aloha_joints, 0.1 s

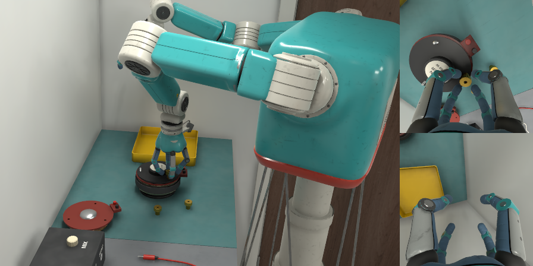R joints 68 21 -34 66 44 -89 65, 646 -119 299, 41 11 -91, 83 -45 32, 70, tips 0 -42 124, 41 0 123, 0 42 123, -42 0 123. L joints 94 22 -117 93 -86 46 -56, 395 66 91, 0 0 -100, -80 -61 0, 30, tips 0 22 123, 21 0 123, 0 -22 123, -22 0 123. Torso joints 609. Base. Camera -169 1128 801, 37 -82 -44, -90 -44 7
[1.632, 0.380, -2.037, 1.627, -1.509, 0.804, -0.980, 0.24, 0.000, 0.022, 0.123, 0.021, 0.000, 0.123, 0.000, -0.022, 0.123, -0.022, 0.000, 0.123, 1.195, 0.358, -0.590, 1.144, 0.764, -1.560, 1.143, 0.55, 0.000, -0.042, 0.124, 0.041, 0.000, 0.123, 0.000, 0.042, 0.123, -0.042, 0.000, 0.123, 0.609, 0.000, 0.000, 0.000]

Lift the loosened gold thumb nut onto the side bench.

[1.625, 0.381, -2.030, 1.623, -1.512, 0.812, -1.280, 0.17, 0.000, 0.017, 0.123, 0.016, 0.000, 0.123, 0.000, -0.017, 0.123, -0.018, 0.000, 0.123, 1.197, 0.358, -0.590, 1.143, 0.764, -1.562, 1.144, 0.55, 0.000, -0.042, 0.124, 0.042, 0.000, 0.123, 0.000, 0.042, 0.123, -0.042, 0.000, 0.122, 0.609, 0.000, 0.000, 0.000]
